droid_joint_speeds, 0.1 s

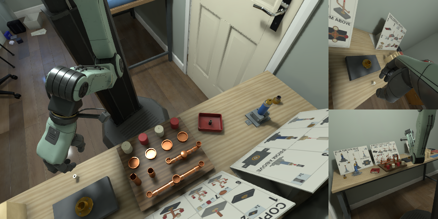R joints 40 8 124 -26 -104 15, 380 -360 163, -18 -3 -98, 31 -95 -3, 31, tips 19 31 149, 31 82 150, 8 82 150, -13 48 80. Torso joints 656. Base. Camera 733 -257 689, -44 34 -83, 69 72 -6

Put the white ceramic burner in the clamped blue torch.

[0.24, 0.03, -0.48, -0.15, 0.32, 0.43, 0.73, 0.000, 0.000, 0.000, 0.000, 0.000, 0.000, 0.000, 0.000, 0.000, 0.000, 0.000, 0.000, -0.001, 0.000, 0.000, 0.00]
